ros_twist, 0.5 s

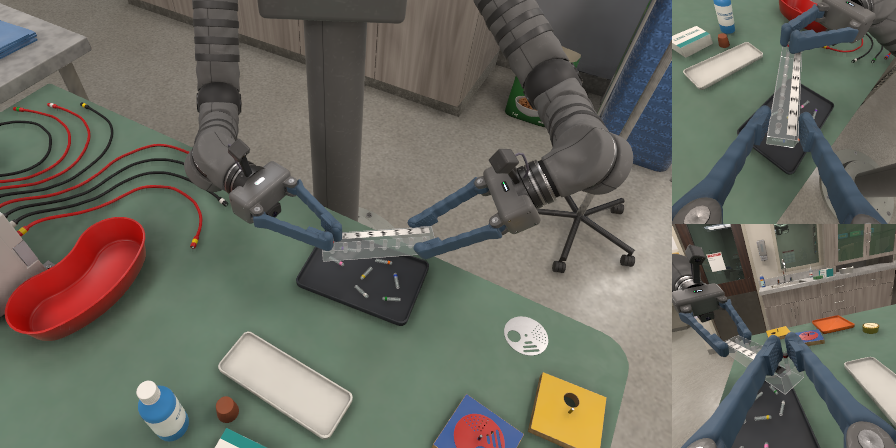R 663 51 1004, 56 83 0, 83 -56 -1, 5. L 635 190 982, 15 -82 -55, -98 -18 -1, 33. Camera 1121 103 1577, -64 -6 -77, -9 100 0

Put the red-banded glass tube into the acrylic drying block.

right_twist: {linear: {x: 0.000, y: 0.000, z: -0.002}, angular: {x: 0.00, y: 0.00, z: 0.00}}
right_gripper: {position: 0.021}
left_twist: {linear: {x: 0.000, y: 0.000, z: 0.000}, angular: {x: 0.00, y: 0.00, z: 0.00}}
left_gripper: {position: 0.023}
